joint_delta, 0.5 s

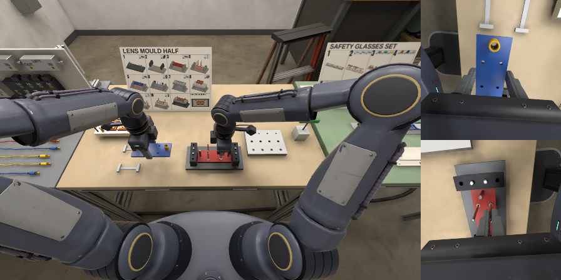R joints -4 35 33 110 -41 60 -29, 385 -45 89, 0 0 -100, -100 0 0, 3. L joints -5 11 2 116 -24 58 -69, 373 219 129, 0 0 -100, 100 0 0, 55. Torso joints 513. Base. Head 0 55. Camera 45 0 656, 57 0 -82, 0 -100 0

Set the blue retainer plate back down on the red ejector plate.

R500507496502495492502515 L500500500499500501500485
